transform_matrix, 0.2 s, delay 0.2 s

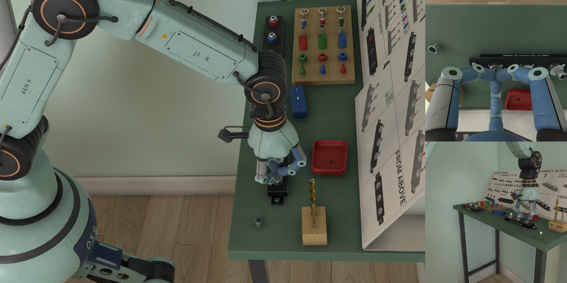R 478 15 36, 1 0 -100, 53 85 1, 1, tips 0 -9 132, 7 4 132, -7 4 132. Camera 552 -797 958, -16 70 -70, 99 8 -15
matrix: -0.847 0.532 0.005 0.478 0.532 0.847 0.005 0.015 -0.002 0.007 -1.000 0.036; gripper: 0.001; thumb: 0.000 -0.009 0.132; index: 0.007 0.004 0.132; middle: -0.007 0.004 0.132

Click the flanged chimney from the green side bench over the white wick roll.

matrix: -0.847 0.532 0.005 0.477 0.532 0.847 0.004 0.015 -0.002 0.007 -1.000 0.028; gripper: 0.009; thumb: 0.000 0.007 0.118; index: -0.014 -0.009 0.111; middle: 0.013 -0.008 0.112
